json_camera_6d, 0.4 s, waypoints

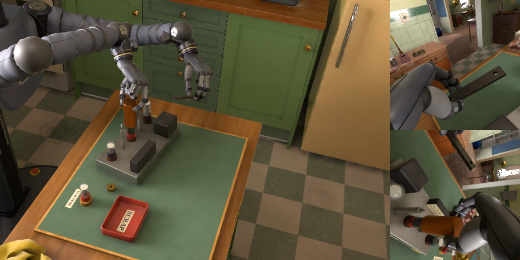R -203 -80 1389, -29 93 20, 89 34 -30, 35, tips 15 20 125, 24 71 125, 6 70 125, -10 40 61, -21 40 55. L -5 -112 1447, -16 97 19, -77 -24 59, 15, tips 15 -32 124, 24 -62 126, 7 -62 125, -10 -42 56, -22 -42 51. Camera 1073, 7 -75 -66
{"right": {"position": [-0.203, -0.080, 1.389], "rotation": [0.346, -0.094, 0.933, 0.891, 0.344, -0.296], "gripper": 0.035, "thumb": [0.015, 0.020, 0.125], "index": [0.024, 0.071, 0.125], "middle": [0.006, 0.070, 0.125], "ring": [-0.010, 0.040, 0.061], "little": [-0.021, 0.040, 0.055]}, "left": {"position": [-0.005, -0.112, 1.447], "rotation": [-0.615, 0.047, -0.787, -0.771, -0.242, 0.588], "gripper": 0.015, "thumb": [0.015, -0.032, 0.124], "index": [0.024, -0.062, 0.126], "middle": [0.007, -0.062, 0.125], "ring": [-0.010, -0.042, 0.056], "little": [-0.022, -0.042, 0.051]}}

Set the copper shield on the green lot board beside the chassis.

{"right": {"position": [-0.232, -0.097, 1.370], "rotation": [0.345, -0.093, 0.934, 0.892, 0.343, -0.295], "gripper": 0.020, "thumb": [0.016, 0.032, 0.122], "index": [0.023, 0.064, 0.124], "middle": [0.006, 0.065, 0.123], "ring": [-0.010, 0.041, 0.058], "little": [-0.021, 0.041, 0.052]}, "left": {"position": [-0.006, -0.112, 1.447], "rotation": [-0.615, 0.047, -0.787, -0.772, -0.242, 0.588], "gripper": 0.001, "thumb": [0.017, -0.049, 0.118], "index": [0.022, -0.053, 0.123], "middle": [0.006, -0.056, 0.122], "ring": [-0.010, -0.042, 0.056], "little": [-0.021, -0.040, 0.053]}}
